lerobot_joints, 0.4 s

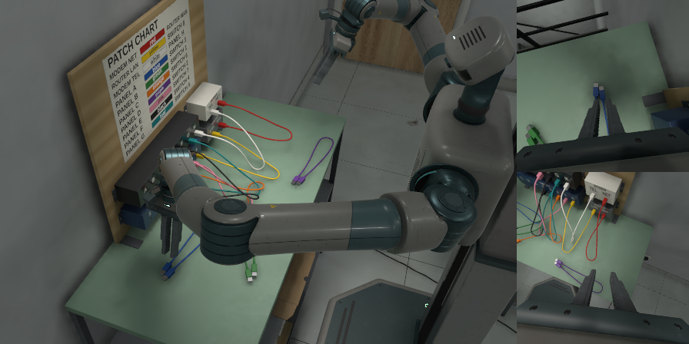R joints 100 74 -71 135 -83 93 -133, 471 -347 259, 36 10 -93, 25 -97 -1, 34. L joints 100 35 -113 88 -92 84 -44, 678 305 54, 2 28 -96, 100 -10 0, 15. Torso joints 633. Base. Camera 211 977 1054, 24 -70 -67, -94 -34 2
{"right_j1.pos": 100.2, "right_j2.pos": 74.5, "right_j3.pos": -70.8, "right_j4.pos": 134.9, "right_j5.pos": -83.4, "right_j6.pos": 93.0, "right_j7.pos": -133.2, "right_grip.pos": 26, "left_j1.pos": 99.9, "left_j2.pos": 35.0, "left_j3.pos": -113.4, "left_j4.pos": 87.8, "left_j5.pos": -92.3, "left_j6.pos": 84.3, "left_j7.pos": -43.5, "left_grip.pos": 12, "t1.pos": 633.2, "forward.pos": 0.0, "left.pos": 0.0, "turn_left.pos": 0.0}

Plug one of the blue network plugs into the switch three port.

{"right_j1.pos": 100.1, "right_j2.pos": 74.5, "right_j3.pos": -70.8, "right_j4.pos": 134.8, "right_j5.pos": -83.5, "right_j6.pos": 93.0, "right_j7.pos": -133.2, "right_grip.pos": 26, "left_j1.pos": 95.1, "left_j2.pos": 39.5, "left_j3.pos": -109.1, "left_j4.pos": 85.7, "left_j5.pos": -86.4, "left_j6.pos": 75.8, "left_j7.pos": -49.2, "left_grip.pos": 12, "t1.pos": 633.3, "forward.pos": 0.2, "left.pos": 0.0, "turn_left.pos": 0.0}
